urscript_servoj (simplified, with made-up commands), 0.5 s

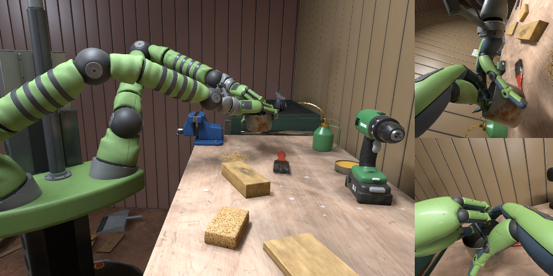R joints -63 70 2 61 -25 -4 70, 385 626 132, -27 78 -57, 86 46 22, 102, tips 15 -18 141, 23 99 144, 6 99 143. L joints -18 -38 -60 127 -130 -19 28, 390 643 163, 62 44 -65, -77 51 -38, 19, tips 15 -25 147, 23 -59 145, 6 -58 144. Torso joints 371. Camera 1052 -286 335, -70 67 -24, 69 72 0
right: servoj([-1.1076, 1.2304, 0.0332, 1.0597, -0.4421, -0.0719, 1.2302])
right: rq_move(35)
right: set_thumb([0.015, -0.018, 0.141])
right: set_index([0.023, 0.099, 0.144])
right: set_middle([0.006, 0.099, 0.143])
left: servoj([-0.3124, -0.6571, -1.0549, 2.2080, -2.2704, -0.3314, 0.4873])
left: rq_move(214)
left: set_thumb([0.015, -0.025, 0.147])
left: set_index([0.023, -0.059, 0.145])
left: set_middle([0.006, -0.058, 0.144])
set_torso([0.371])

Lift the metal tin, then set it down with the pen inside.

right: servoj([-1.1079, 1.2301, 0.0320, 1.0614, -0.4415, -0.0740, 1.2304])
right: rq_move(151)
right: set_thumb([0.017, 0.013, 0.148])
right: set_index([0.021, 0.071, 0.142])
right: set_middle([0.006, 0.081, 0.141])
left: servoj([-0.1503, -0.6232, -0.9092, 2.1890, -2.2930, -0.4115, 0.5918])
left: rq_move(213)
left: set_thumb([0.014, -0.024, 0.147])
left: set_index([0.023, -0.058, 0.144])
